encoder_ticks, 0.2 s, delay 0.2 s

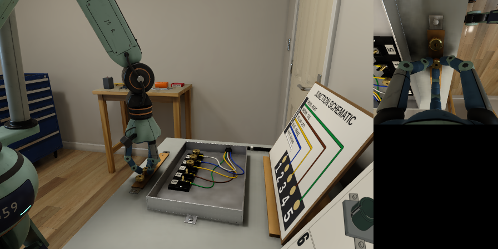R joints -28 27 123 -8 24 -116, 348 192 24, 1 0 -100, -87 49 -1, 16, tips 0 -15 146, 15 9 146, -14 8 145. Torso joints 290. Base. Camera 622 -348 343, -26 91 -31, 96 26 -3
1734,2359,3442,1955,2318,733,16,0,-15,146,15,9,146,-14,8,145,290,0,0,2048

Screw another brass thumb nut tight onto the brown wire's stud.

1733,2327,3431,1967,2363,704,1,0,-2,140,-1,-1,137,0,0,138,290,0,0,2048
